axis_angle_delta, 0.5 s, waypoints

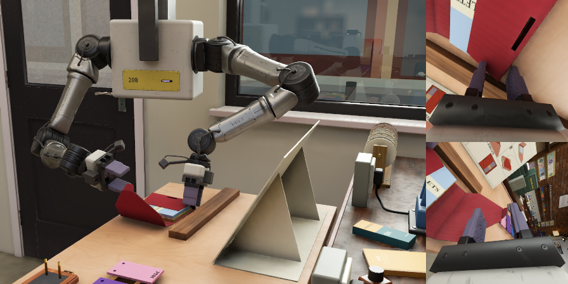R 552 70 942, 33 93 -15, 33 4 94, 44. L 432 228 848, 37 -9 -92, -92 6 -38, 37. Base. Camera 1654 518 1331, -95 -18 -24, -19 98 1

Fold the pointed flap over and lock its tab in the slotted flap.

right position: -0.7 -1.8 0.1; rotation: -0.31 0.94 -0.12 8.6
left position: -0.2 0.0 -0.5; rotation: 0.16 0.99 -0.03 0.8; gripper: 3.7
